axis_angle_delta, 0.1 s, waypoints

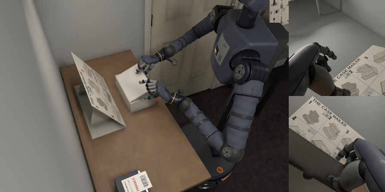R 507 -119 121, 59 30 -75, 67 33 66, 23, tips 15 22 124, 15 76 125, 6 44 68, -10 41 61, -22 41 55. L 497 101 210, 95 -13 -30, -24 31 -92, 52, tips 15 -1 124, 15 -93 125, 7 -44 74, -10 -41 66, -21 -39 60. Base. Camera 536 889 1068, -4 -66 -75, -100 4 1

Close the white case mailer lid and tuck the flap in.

right position: 0.4 0.0 1.6; rotation: -0.48 0.88 0.00 11.3; gripper: 2.9; thumb: 0.0 -0.5 0.0; index: 0.0 0.5 0.0; middle: 0.0 0.0 0.1; ring: 0.0 -0.1 0.1; little: 0.0 0.0 0.0
left position: 0.1 0.0 0.0; rotation: -0.86 -0.50 -0.07 0.6; gripper: 5.3; thumb: 0.1 0.1 0.0; index: 0.0 0.0 0.0; middle: 0.0 0.0 0.0; ring: -0.1 0.0 -0.1; little: -0.1 0.0 -0.1
base: 0.0 0.0 0.0
